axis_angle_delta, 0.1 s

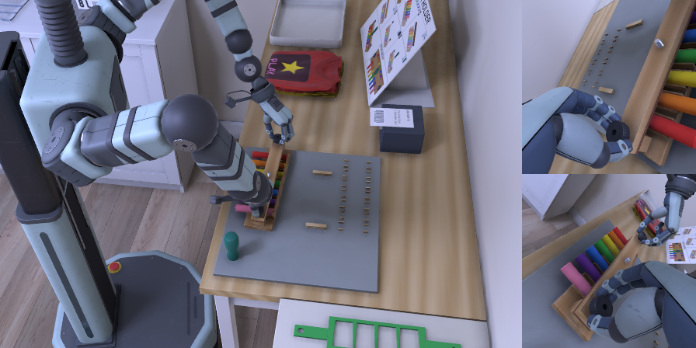R 413 -135 853, -1 0 -100, 25 97 0, 20, tips 12 23 104, 21 55 105, 5 56 105, -8 34 51. L 488 106 853, 0 0 -100, -75 66 1, 20, tips 14 -23 104, 20 -55 105, 5 -56 105, -8 -34 52. Base. Camera 379 -1062 1908, 4 70 -71, 100 -9 -4

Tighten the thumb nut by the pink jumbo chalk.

right position: 0.1 0.0 -0.1; rotation: -0.02 -0.01 -1.00 24.5; gripper: 0.5; thumb: 0.3 1.7 -0.5; index: -0.2 -0.8 -0.2; middle: 0.0 -1.0 -0.3; ring: 0.0 0.0 -0.2
left position: 0.0 -0.1 0.0; rotation: -0.01 0.00 -1.00 25.1; gripper: 0.6; thumb: 0.0 -1.8 -0.6; index: -0.1 0.8 -0.3; middle: 0.0 0.8 -0.3; ring: 0.0 0.0 -0.1
base: 0.0 0.0 0.0
